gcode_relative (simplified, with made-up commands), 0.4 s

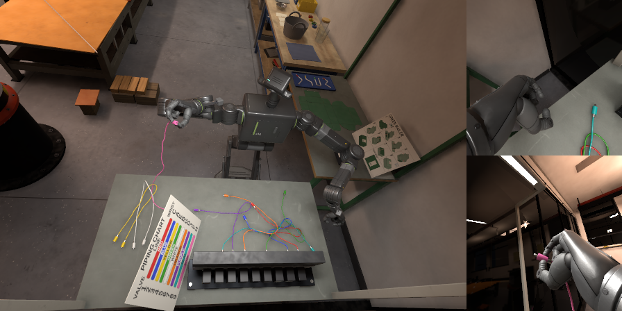R 344 -467 1467, 94 -30 -17, -7 -64 76, 2, tips 18 34 107, 18 57 108, 7 45 62, -10 43 56, -22 41 51. L 539 361 965, 29 -19 -94, -24 -96 12, 14, tips 17 -27 106, 17 -68 108, 6 -43 74, -10 -40 66, -22 -39 60. Base. Camera 870 -355 2057, -56 14 -81, 3 99 15

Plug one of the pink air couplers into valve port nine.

T1 G91 G1 X-1.0 Y3.5 Z66.1 A2.5 B-16.1 C-3.1 S0.0
T1 M100 (thumb) 0.3 1.2 -1.2
T1 M100 (index) -0.2 -1.1 -0.9
T2 G91 G1 X0.3 Y0.3 Z-0.3
